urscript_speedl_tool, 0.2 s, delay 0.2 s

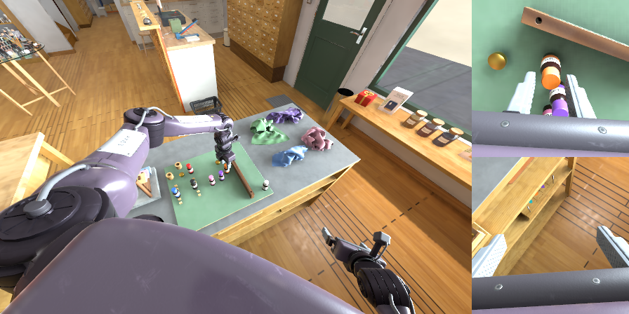R 367 599 105, 26 77 59, 91 0 -41, 110. L -55 701 489, 0 100 -1, 65 -1 -76, 36. Base. Camera 792, 0 79 61, 100 0 0

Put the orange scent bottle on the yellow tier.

speedl(in_tool([0.000, 0.000, 0.000, 0.00, 0.00, 0.00]), a=5) # right
rq_move(0) # right
speedl(in_tool([0.000, 0.000, 0.003, 0.00, 0.00, 0.00]), a=5) # left
rq_move(172) # left
set_base([0.000, 0.000, 0.00])
